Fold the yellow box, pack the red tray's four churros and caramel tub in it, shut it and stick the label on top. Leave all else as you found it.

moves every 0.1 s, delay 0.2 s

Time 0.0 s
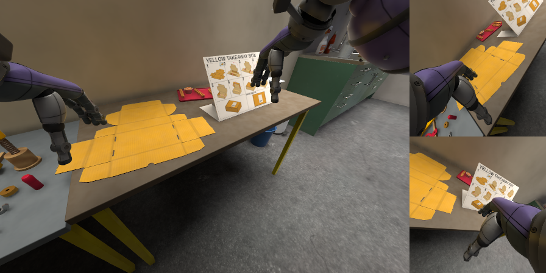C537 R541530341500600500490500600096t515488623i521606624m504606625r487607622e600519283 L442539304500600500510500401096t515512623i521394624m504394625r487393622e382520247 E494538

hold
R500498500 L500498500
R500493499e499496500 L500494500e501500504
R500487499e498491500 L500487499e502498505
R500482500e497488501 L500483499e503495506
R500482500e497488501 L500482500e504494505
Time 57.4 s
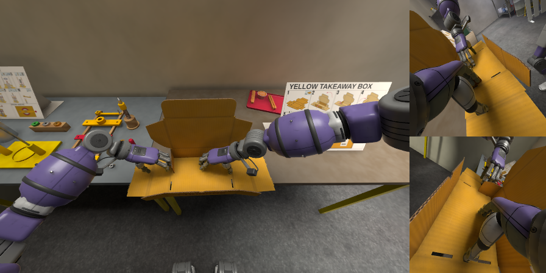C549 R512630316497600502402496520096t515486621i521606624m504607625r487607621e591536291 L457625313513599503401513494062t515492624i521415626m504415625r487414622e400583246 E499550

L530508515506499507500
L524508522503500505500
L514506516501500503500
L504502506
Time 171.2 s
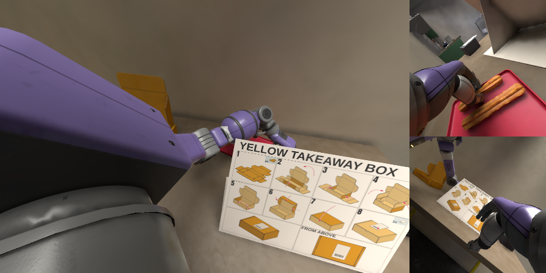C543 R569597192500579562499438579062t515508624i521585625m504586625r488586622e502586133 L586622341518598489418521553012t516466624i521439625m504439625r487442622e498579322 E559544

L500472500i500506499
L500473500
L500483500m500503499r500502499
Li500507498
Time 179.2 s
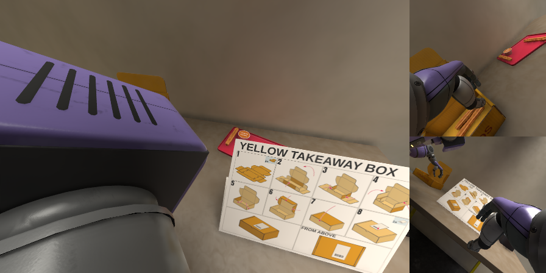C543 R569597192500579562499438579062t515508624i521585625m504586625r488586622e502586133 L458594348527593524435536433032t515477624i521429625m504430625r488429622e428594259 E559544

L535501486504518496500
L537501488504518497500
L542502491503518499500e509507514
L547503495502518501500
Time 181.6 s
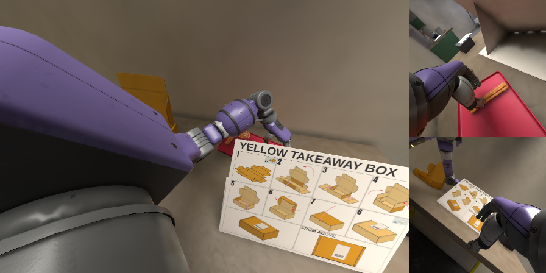C543 R569597192500579562499438579062t515508624i521585625m504586625r488586622e502586133 L574610343504600497416505555032t515477624i521429625m504430625r488429622e493580323 E559544

hold
L500514499499495499500
L500528498499492498500
L500529498500494499500
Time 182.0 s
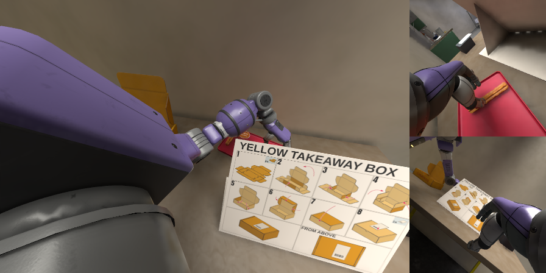C543 R569597192500579562499438579062t515508624i521585625m504586625r488586622e502586133 L574612343505600497415506552032t515477624i521429625m504430625r488429622e492582323 E559544

L500522499
L501514500
L500505500
hold
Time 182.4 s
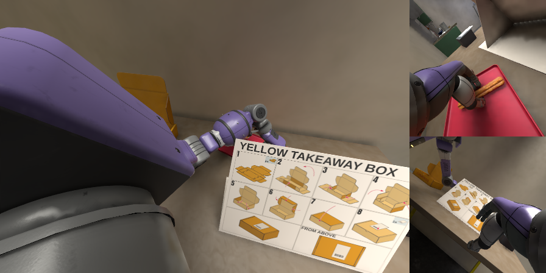C543 R569597192500579562499438579062t515508624i521585625m504586625r488586622e502586133 L574622343506600497412507548032t515477624i521429625m504430625r488429622e491585320 E559544

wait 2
Li500499500r500501500
Lt500495500i500505500m500506500r500506500
Lt500489500i500510500m500510500r500511500
Lt500490500i500511500m500505500r500505500
Lt500496500i500504500m500505500r500505500
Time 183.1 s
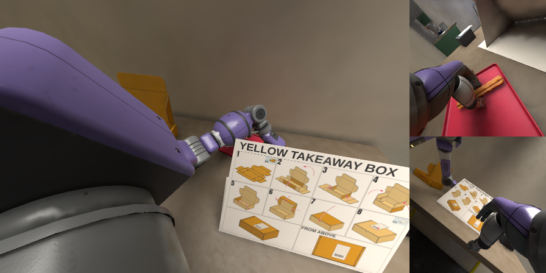C543 R569597192500579562499438579062t515508624i521585625m504586625r488586622e502586133 L574622343506600497412507548027t515475624i521431625m504433625r488433622e491585320 E559544

Li500502500m500501500r500503500
Lt501495498i500502499m500503499r500506500
Lt501490497i500505498m500503498
Lt501488497i500507498m500504499
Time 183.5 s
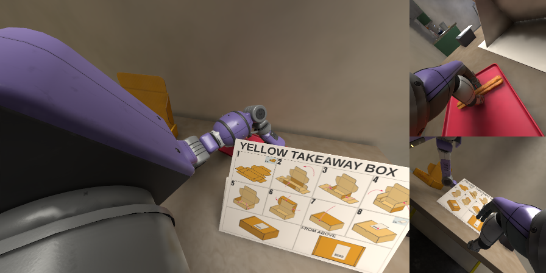C543 R569597192500579562499438579062t515508624i521585625m504586625r488586622e502586133 L574622343506600497412507548018t515470625i521437626m504437626r488439622e491585320 E559544

Lm500504499
hold
Lt500490497
Lr500502499
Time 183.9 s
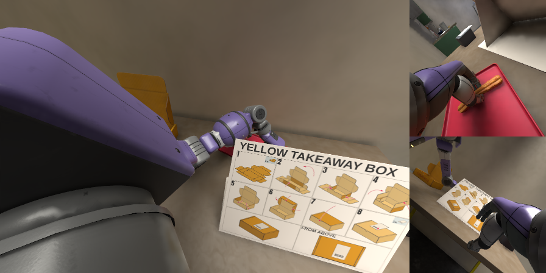C543 R569597192500579562499438579062t515508624i521585625m504586625r488586622e502586133 L574622343506600497412507548013t516467624i521438625m504439625r487442622e490585320 E559544

hold
hold
L500492500
L500481500
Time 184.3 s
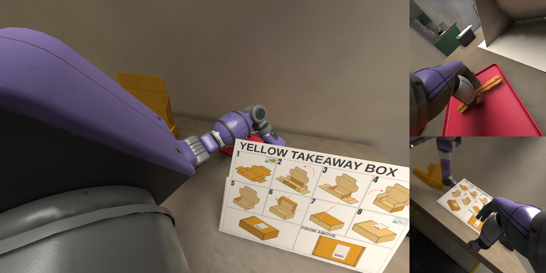C543 R569597192500579562499438579062t515508624i521585625m504586625r488586622e502586133 L574622343506600497412507548013t516466624i521439625m504439625r487442622e490585320 E559544

L500473500
L500471500
L500478500
L500490501499500500500
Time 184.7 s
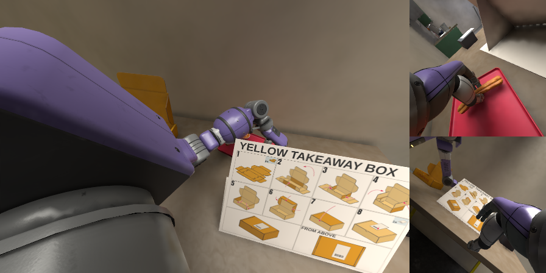C543 R569597192500579562499438579062t515508624i521585625m504586625r488586622e502586133 L574614343506600497412507548013t516466624i521438625m504439625r487442622e491583322 E559544

hold
L500500500
hold
hold
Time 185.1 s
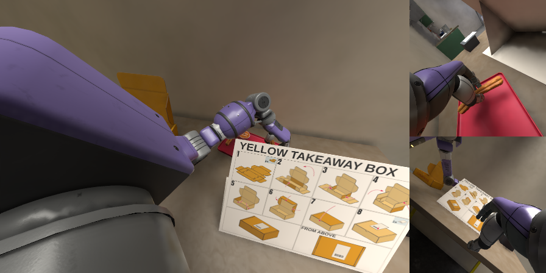C543 R569597192500579562499438579062t515508624i521585625m504586625r488586622e502586133 L574610343506600496412507548013t516466624i521438625m504439625r487442622e491582322 E559544

hold
L487489500500496499500
L471479501500492498500
L457482502500488497500
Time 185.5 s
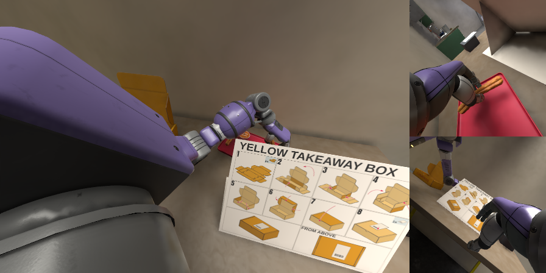C543 R569597192500579562500438579062t515508624i521585625m504586625r488586622e502586133 L573609343507600496412508547013t516466624i521438625m504439625r487442622e489583323 E559544

L449490502500485497500e448516490
L445494502500484497500e446516484
L445494502499484497500e448512480
L444494502499484497500e449510476
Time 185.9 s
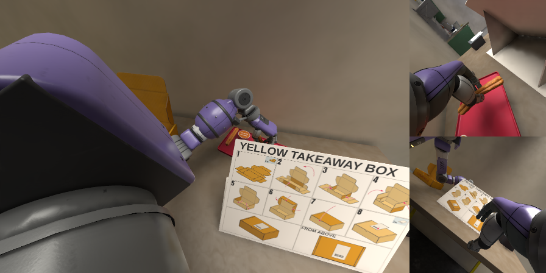C543 R569597192500579562500438579062t515508624i521585625m504586625r488586622e502586133 L554602344512599499405512529013t516466624i521438625m504439625r487443622e468589319 E559544

L445495502500484497500e454508472
L445495501500484497500e458508468
L446495502499484497500e464507465
L444495502499484497500e469506463
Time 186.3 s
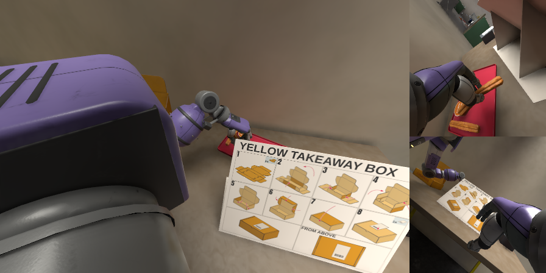C543 R569598192500579562499438579062t515508624i521585625m504586625r488586622e502586133 L530599345517598502402517505013t516466624i521438625m504439625r487443622e447593307 E559544

L445494502500484497500e474505462
L444495502500484497500e478504461
L446495502499484497500
L446496503499483498500
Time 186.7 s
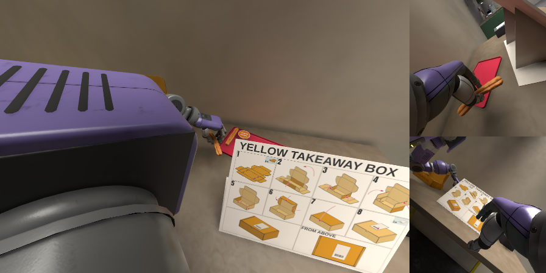C543 R569597192500579562500438579062t515508624i521585625m504586625r488586622e502586133 L506596346522597507404523481013t516466624i521438625m504439625r487443622e434595290 E559544

L446496504498483499500
L449497505497482500500
L454498507496482502500
L459499509494483505500e491495495
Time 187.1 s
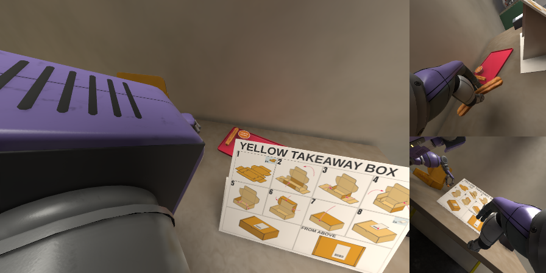C543 R569597192500579562499438579062t515508624i521585625m504586625r488586622e502586133 L483594348523597511413525458013t515466624i521438625m504439625r487443622e428594278 E559544

L463500510493483506500
L465500510493483506500
L466500510493483507500
L467500510493484507500
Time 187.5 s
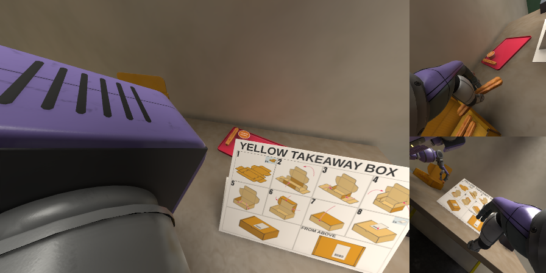C543 R569597192500579562499438579062t515508624i521585625m504586625r488586622e502586133 L465594352514599507426515435013t515466624i521438625m504439625r487443622e423591277 E559544

L467500511493484507500
L467500511493483507500
L468501510493484506500i499507498
L469506511493484506500
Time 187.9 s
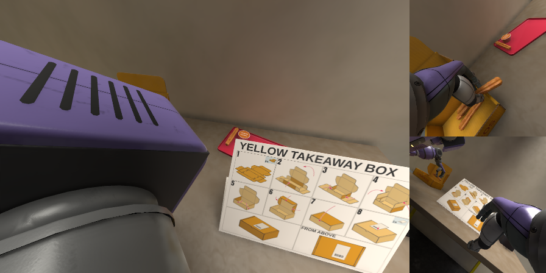C543 R569598192500579562499438579062t515508624i521585625m504586625r488586622e502586133 L450594356503600499443501418013t515466624i521438625m504439625r487443622e418586280 E559544

L472515512494484506500
L481529512496486504500
L490541511498490502500e511512494
L496543509499494501500
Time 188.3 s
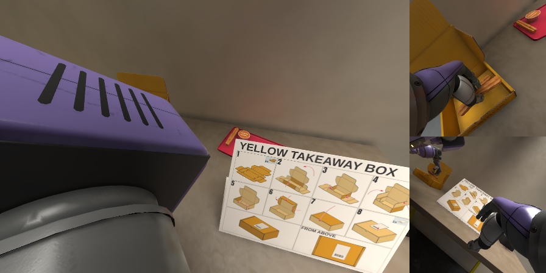C543 R569597192500579562499438579062t515508624i521585625m504586625r488586622e502586133 L437599361496599489466488407013t515466624i520438625m504439625r487443622e417584282 E559544

L499539505500496500500
L500532502
L500527500
L501514500
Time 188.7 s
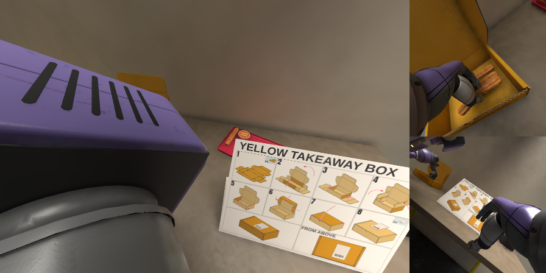C543 R569597192500579562500438579062t515508624i521585625m504586625r488586622e502586133 L435616364497599486474486404013t515466624i520438625m504439625r487443622e421589279 E559544

L501505500
L500501500m500503499
hold
hold
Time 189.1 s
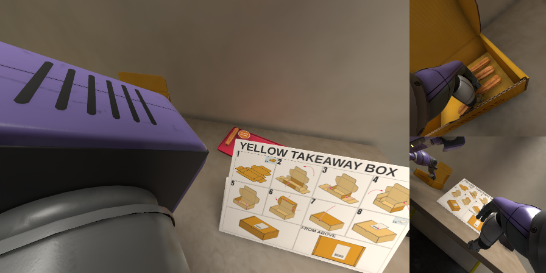C543 R569597192500579562499438579062t515508624i521585625m504586625r488586622e502586133 L435622364496599487474486404013t515466624i520438625m504439625r487443622e422590277 E559544

hold
hold
L499499500
hold
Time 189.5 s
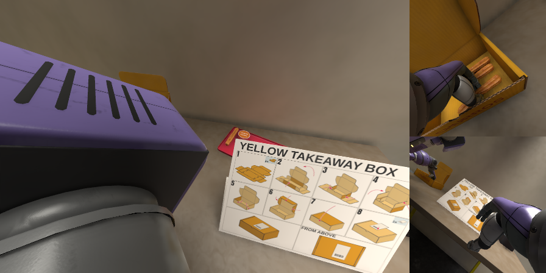C543 R569597192500579562499438579062t515508624i521585625m504586625r488586622e502586133 L435621364497599487474486404013t515466624i520438625m504439625r487443622e422590277 E559544

hold
hold
hold
hold
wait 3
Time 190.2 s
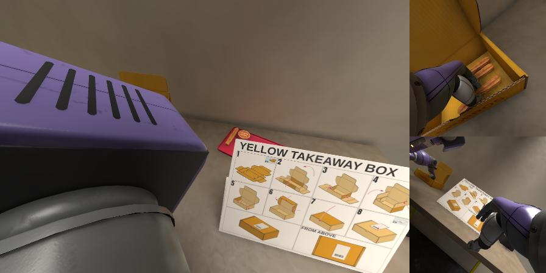C543 R569597192500579562499438579062t515508624i521585625m504586625r488586622e502586133 L435621364497599487474486404012t515466624i520439625m504439625r487443622e422590277 E559544

hold
hold
hold
hold
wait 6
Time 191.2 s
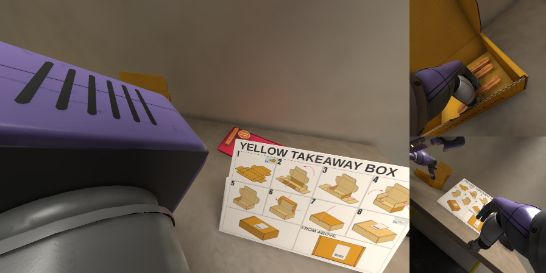C543 R569597192500579562499438579062t515508624i521585625m504586625r488586622e502586133 L435621364497599487474486404012t515466624i520439625m504439625r487443622e422590277 E559544

hold
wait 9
Lt501494498i500503499m500501499r500498500
Lt500503500i501497500m500495500r500492500
Lt500509501i501492500m500491500r500491500
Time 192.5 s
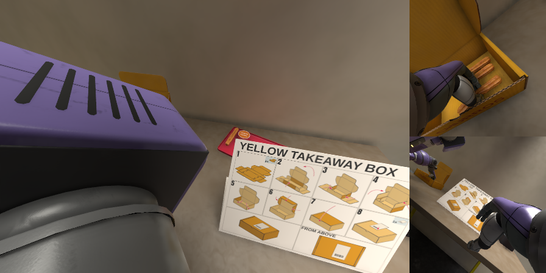C543 R569597192500579562499438579062t515508624i521585625m504586625r488586622e502586133 L435621364497599487474486404013t515466624i520439625m504439625r487443622e422590277 E559544

Lt500510501i501492500m500491500r500490500
Lt500509500i500494500m500493500r500493500
Lm500497500
Lt500503500m500499500
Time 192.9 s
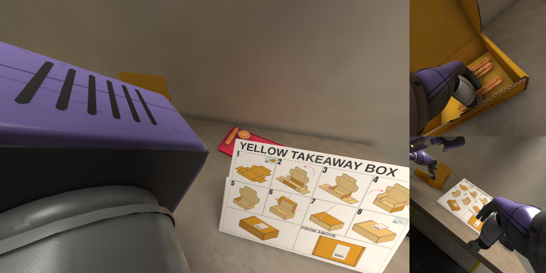C543 R569597192500579562499438579062t515508624i521585625m504586625r488586622e502586133 L435621364497599487474486404029t515475625i521431625m504431625r487432622e422590277 E559544

Lt500502500
hold
hold
Lt500499500
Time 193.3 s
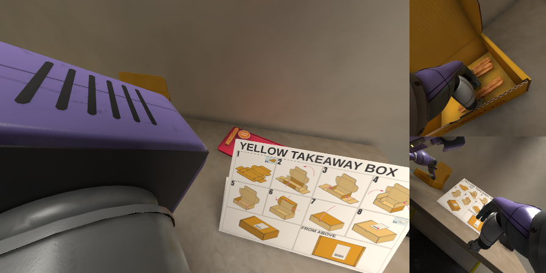C543 R569597192500579562499438579062t515508624i521585625m504586625r488586622e502586133 L435621364496599487474486404035t515479624i521429625m504429625r487429622e422590277 E559544

L500499500
L500486500
L500471500t500499500m500501500
L501462498500502500500t500499500
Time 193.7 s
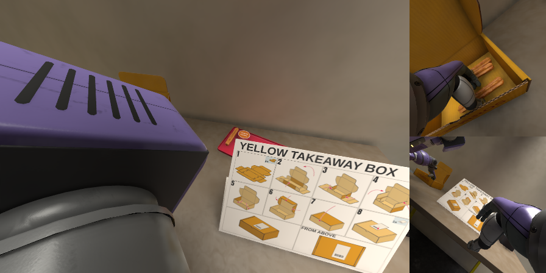C543 R569597192500579562499438579062t515508624i521585625m504586625r488586622e502586133 L435620364497599487474486404034t515478624i521429625m504429625r487429622e422590278 E559544

L502457495500504500500
L503456491501506500500e491489510
L505456489501508500500
L503472492500506500500
